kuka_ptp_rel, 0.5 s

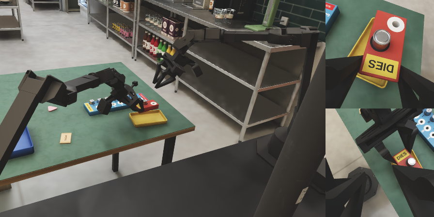R joints 40 11 90 21 54 138, 398 -103 1008, 13 49 -86, 96 -27 -2, 36. L joints 46 52 50 31 50 128, 463 -69 878, 6 -63 -78, -99 -11 1, 44. Camera -365 344 1422, 73 -46 -50, -48 -87 11

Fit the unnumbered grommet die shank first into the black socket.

R: PTP_REL {A1 -0.22, A2 -1.20, A3 0.87, A4 0.02, A5 0.57, A6 -0.08}
L: PTP_REL {A1 0.07, A2 6.92, A3 -7.64, A4 -0.36, A5 1.76, A6 -0.26}
L: GRIP(39.3)
